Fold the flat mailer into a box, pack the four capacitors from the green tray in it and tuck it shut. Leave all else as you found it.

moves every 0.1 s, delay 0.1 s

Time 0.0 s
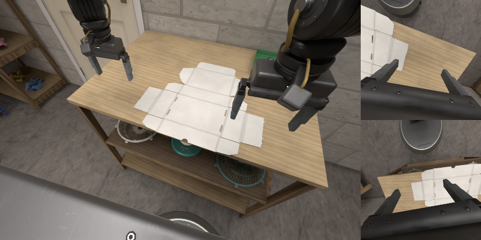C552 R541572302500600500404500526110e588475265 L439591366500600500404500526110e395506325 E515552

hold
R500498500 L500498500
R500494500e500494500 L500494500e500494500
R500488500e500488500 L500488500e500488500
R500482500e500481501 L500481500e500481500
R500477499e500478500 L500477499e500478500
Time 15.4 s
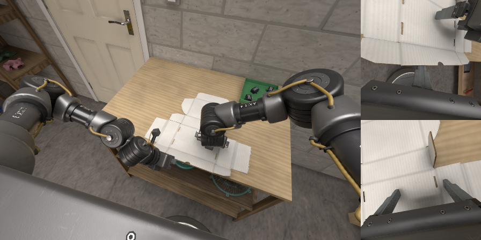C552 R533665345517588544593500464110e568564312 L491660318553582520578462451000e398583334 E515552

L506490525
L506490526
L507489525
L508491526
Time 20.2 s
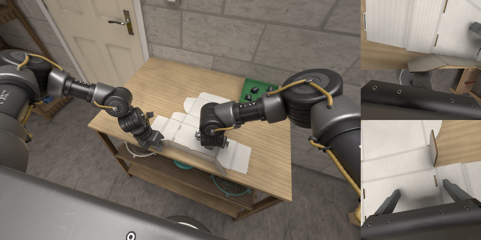C552 R532665345517588544593500463109e567564312 L474664334536593496585466460000e396567337 E515552

L511497531506500498500e506498503
L520497527505500498500e514500506
L530498520501500499500e525501510
L534499511497499501500e535500513
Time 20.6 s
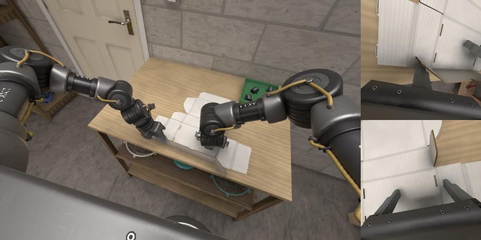C552 R533665345518588544593500463109e568564312 L477663345538592502584467458000e399566339 E515552

L534499502493499503500
L529500495490500504500
L522502489488500505500
L517503484487500506500
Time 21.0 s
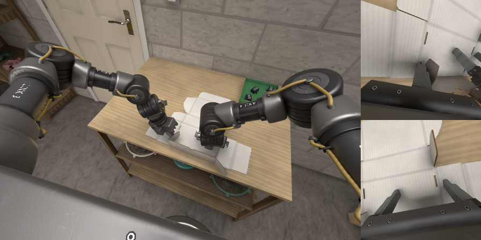C552 R532665345518588544593500463109e567564312 L489662347535593495585466461000e412565343 E515552

L512503481489500505500
L508503481491500504500
L503503488
L501502496
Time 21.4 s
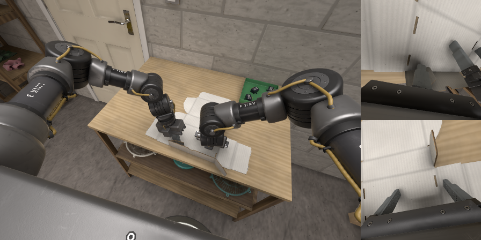C552 R532665345517588544593500463109e567564312 L494663339529594481588466466000e422566345 E515552

hold
L500500503500500499500
L499498513506500497500
L496495524512500495500
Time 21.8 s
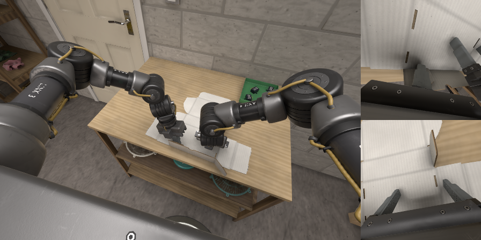C552 R532665345517588544593500463109e567564312 L495663338528594480588466466000e422566345 E515552

L488492527515500494500
L481490522515500493500
L474485515514500494500e458489490
L473479509512500496500
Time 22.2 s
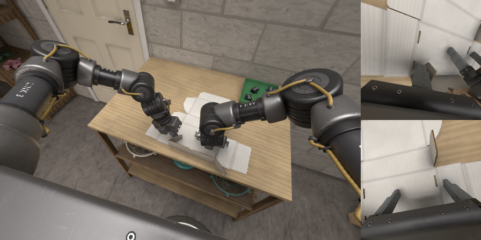C552 R532665345517588544593500463109e567564312 L491659347536593497585466460000e412564343 E515552

L485469503506499504500
L498466499500498512500
L510477498498498516500
L514496497498498517500
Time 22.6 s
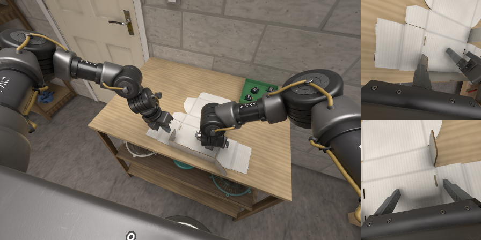C552 R533665345518588544593500463109e568564312 L484648348533594507586473458000e407555343 E515552

L511512500498498512500
L506517503
L501513503
L500504504
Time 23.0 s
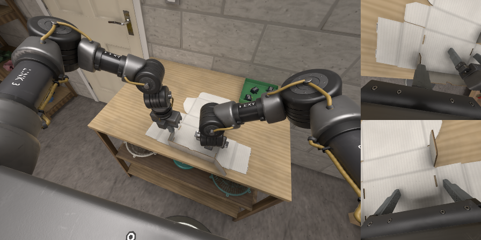C552 R532665345517588544593500463109e567564312 L487650347517598506591486460000e421553346 E515552

L496495510
L493488517e493485499
L494488515e492486499
hold
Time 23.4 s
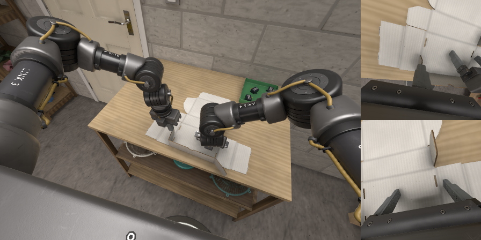C552 R532665345517588544593500463109e567565312 L486648351517598506591486460000e420551346 E515552

hold
L501501502500500500500
L501501502
L499503507500500501500
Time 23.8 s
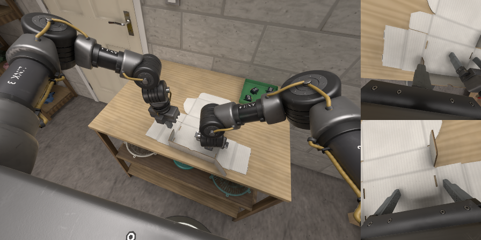C552 R532666345518588544593500463109e567565312 L485647352517598506591486460000e420550346 E515552

L496507517499500503500
L492512530498500505500
L489516541498500505500
L490519547498500505500
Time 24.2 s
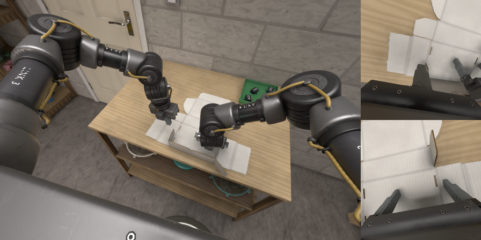C552 R532666345518588544593500463109e567565312 L483650360513599504591490460000e422551346 E515552

L494522549499501505500
L498524547499501505500
L501525540499500505500
L503524531499500506500
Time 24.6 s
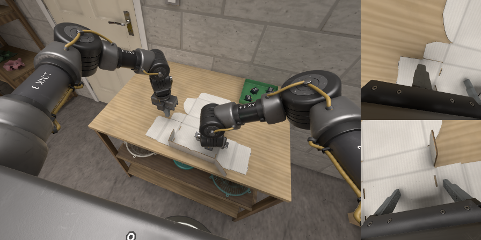C552 R532666345517588544593500463109e567565312 L481659378507600502591495460000e431556347 E515552

L504522520499500506500
L504517511499500504500
L503513505
L503508502
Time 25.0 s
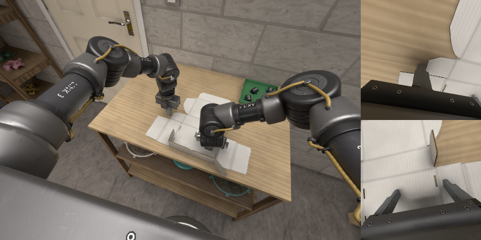C552 R532666345517588544593500463109e567565312 L482666385500600500592500460000e446564346 E515552

L504505500
L506502499
L506501499
L505500500
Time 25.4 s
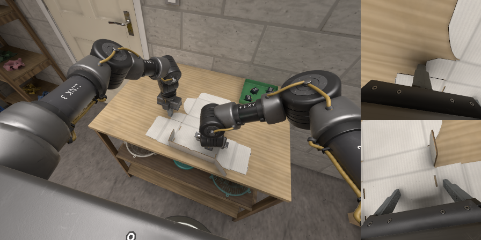C552 R532666345518588544593500463109e567565312 L484668384500600500592500460000e448566345 E515552

L504499500
L504497500
L504495500
L505493500
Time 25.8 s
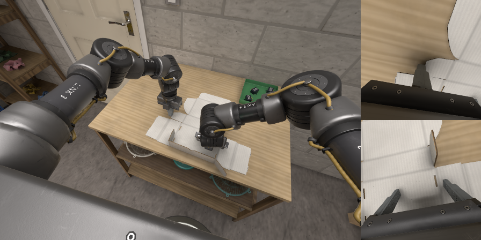C552 R533666345518588544593500463109e568565312 L484666384500600501592501460000e449565345 E515552

L505491499
L507488499
L509487498
L511486497
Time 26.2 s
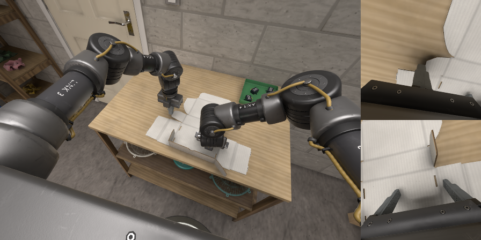C552 R533666345518588544593500463109e568565312 L485662384499600501592501460000e448562346 E515552

L513486496
L516488495
L518490494
L520494493
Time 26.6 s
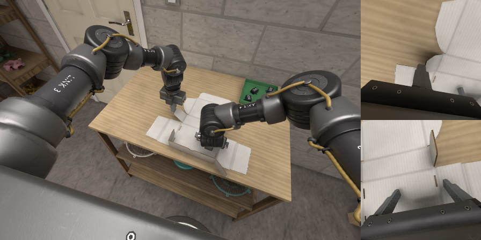C552 R533666345518588544593500463109e568565312 L488656383499600501592501460000e449558346 E515552

L523500491
L525507490
L526514490
L522514493
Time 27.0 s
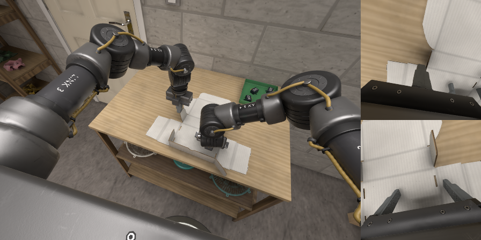C552 R533666345518588544593500463109e568565312 L496655379500600500592500460000e453556346 E515552

L519510494500500500500
L518511493
L516513495
L513516496
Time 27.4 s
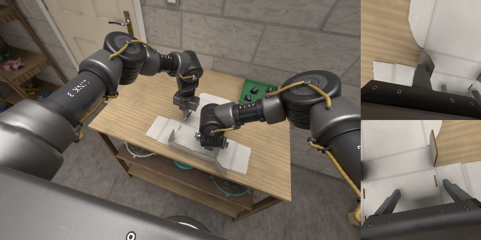C552 R533666345518588544593500463109e567565312 L504659376500600500592500460000e460560344 E515552

L510517498
L506516499
L504514500
L502510501
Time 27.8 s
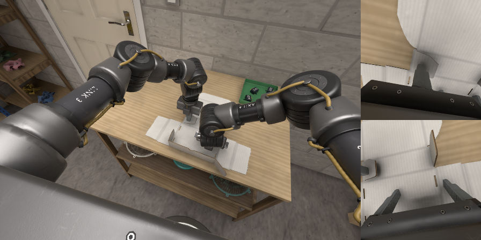C552 R532666345518588544593500463109e567565312 L507665374500600500592500460000e464565342 E515552

hold
L500503502
hold
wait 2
L497492505
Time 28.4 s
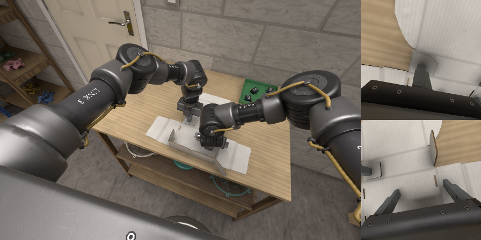C552 R532666345518588544593500463109e567565312 L508666374500600500592500460000e465566341 E515552

L494482510
L490479520
L488485527
L492493534e520500494
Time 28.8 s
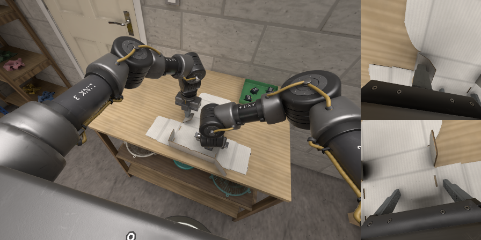C552 R533666345518588544593500463109e567565312 L504659379500600500592500460000e464562342 E515552

L501500536e541515483
L509503528e542521479
L513504513e529518484
L507505500e509507495
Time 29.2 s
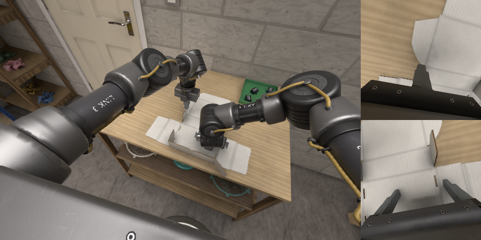C552 R532666345517588544593500463109e567565312 L505658390500600500592500460000e475567337 E515552

L500504493e493499504
L495499490501500499500e472488515
L494493489503500499500e457481520
L494488488507500497500e441480523
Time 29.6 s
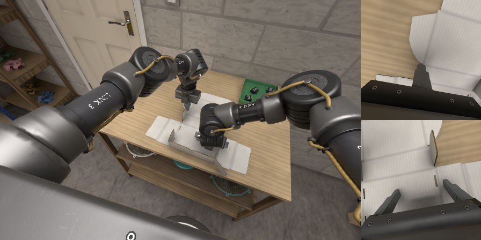C552 R532666345517588544593500463109e567565312 L505658387501600502592500460000e473567338 E515552

L494487485511500495500e435485520
L492487483515500493500e435490516
L491490480516500492500
L490495476516500492500
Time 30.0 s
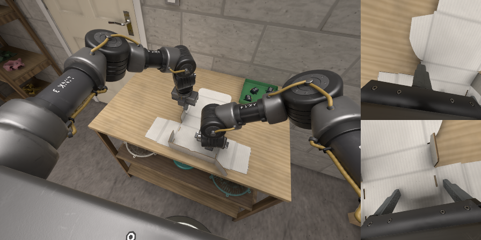C552 R532666345516588544594500465110e568565312 L503651382508597521592501460000e449559346 E515552

L489499474516501493500
L488505474514501494500
L488510474510500495500
L489513478505500497500
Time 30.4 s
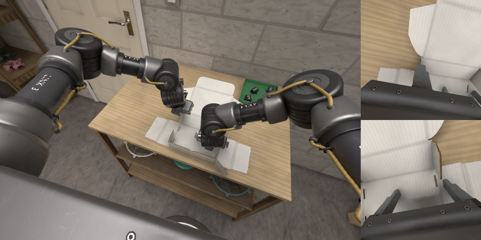C552 R532666345516588544594500465110e568565312 L499647374519588544591501460000e432559347 E515552

L491515482
L493517487
L494517490
L496516495
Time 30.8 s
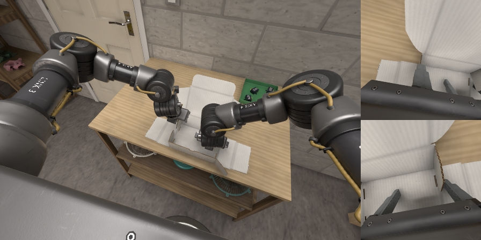C552 R532666345516588544594500465110e568565312 L496649367521586547591500460000e428561347 E515552

hold
hold
hold
R501510500 L499512502
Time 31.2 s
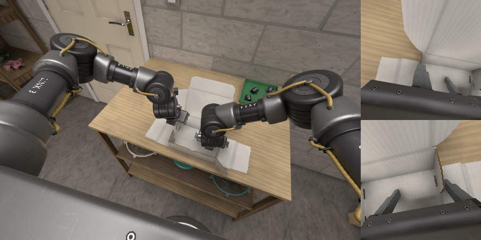C552 R532666345516588545594500465110e568565312 L496649365521586547591500459000e427562347 E515552

R501504501498502501500 L498512500
R502497501498503501480 L497512497
R505496500498503501500 L497511496
R508496498499502500461 L497510494
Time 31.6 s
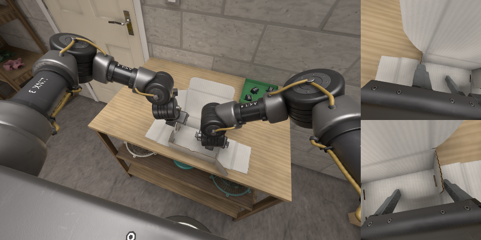C552 R533664344517589543593500463101e568564311 L495650363520586546591500459000e427561346 E515552

R510499497 L497509493
R511500496500500500470 L497508493
R512501496 L497506495
R512501495500500500474
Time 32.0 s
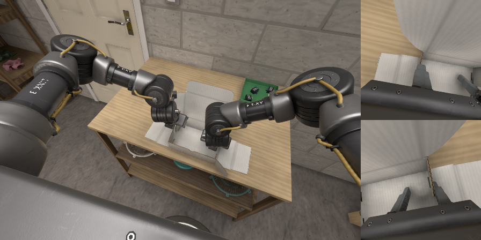C552 R536664342517589543593500463050e571563311 L494651361520586546591500459000e427562345 E515552

R511501495
R510501496500500500476
R509502497
R507502498500500500484
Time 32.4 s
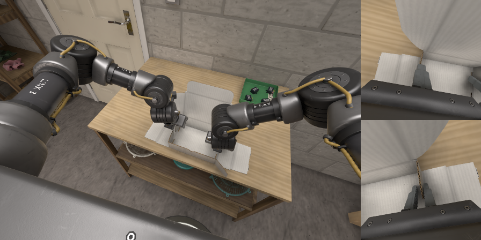C552 R541664341517589543593500463012e576563310 L494651361520586546591500459000e427563346 E515552

R504502498
R501502499
hold
R500503499
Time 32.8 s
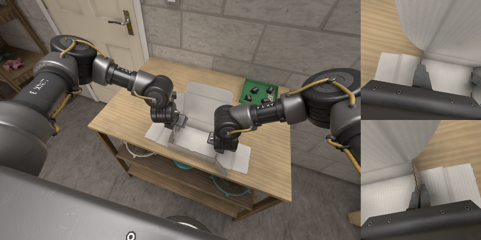C552 R542665340517589543593500463002e578563310 L494651361520586546591500460000e427563346 E515552

R500505499
R500507499
hold
hold
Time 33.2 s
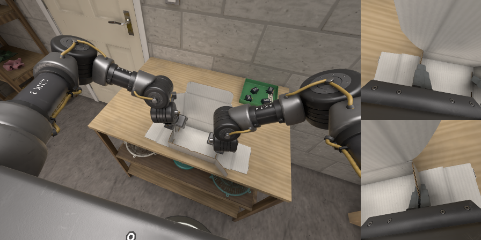C552 R542665341518588545593500463002e577564310 L494651361520586546591500460000e427563346 E515552

hold
L493502503499500499500
L485500506497500497500
L475498509492501492500
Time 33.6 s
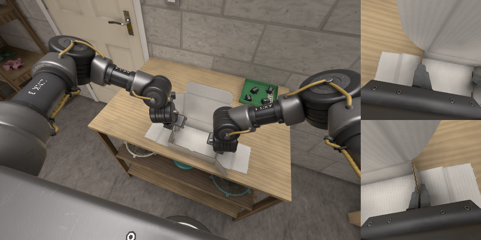C552 R542665341518588545593500463002e577564310 L492651361521587546591499460000e425563346 E515552

L470496511488502487500
L467495514487502484500e429499477
L468493516487502484500
L470493516486502484500
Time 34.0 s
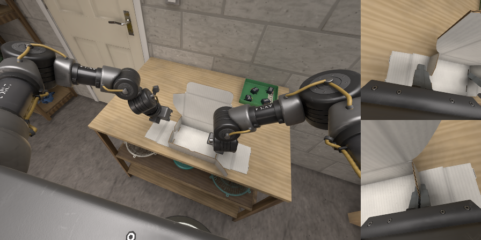C552 R543665341518588544593500463002e577564310 L481650365536588532589478460000e402563340 E515552

L470493517486502483500
L470493518486502483500
L471494517487503484500
L472500515486503484500
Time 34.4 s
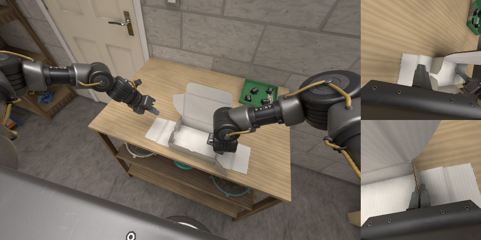C552 R542666341518588545593500463002e577564310 L468647372556581514579451464000e384564331 E515552

R501506500498500502500 L475508512486502484500
R501506500500500507500 L479517510487502485500
R501505499502500513500 L485525506490502487500
R501504499504500517500 L496532502493501492500
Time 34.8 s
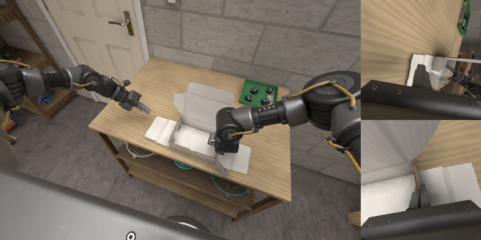C552 R543666341514588546593505463002e579564310 L459651377573569499566430472000e381568328 E515552

R501503499504500517500e545505486 L508533497
R501502499502501512500 L526524490
L540513484
R500504500497501497500 L543504483e511505505
